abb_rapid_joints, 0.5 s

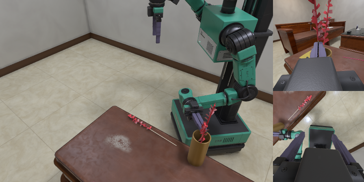R joints 134 0 -97 72 134 -97 72, 413 74 443, 0 0 -100, 0 -100 0, 80. L joints -24 10 -3 103 -84 -96 101, 280 446 198, 0 100 7, 100 0 0, 2. Torso joints 470. Camera 576 932 812, -5 -78 -62, -100 9 -3
T_ROB_R: MoveAbsJ [134.0,-0.2,-97.3,72.0,134.0,-97.2,72.1], vmax, fine, tool0;
T_ROB_R: g_MoveTo 80.0;
T_ROB_L: MoveAbsJ [-24.1,10.2,-2.7,103.3,-84.5,-95.9,101.4], vmax, fine, tool0;
T_ROB_L: g_MoveTo 1.9;
Set_torso [469.8];

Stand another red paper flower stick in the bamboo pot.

T_ROB_L: MoveAbsJ [-23.8,9.7,-2.7,101.3,-83.7,-95.3,102.9], vmax, fine, tool0;
T_ROB_L: g_MoveTo 0.0;
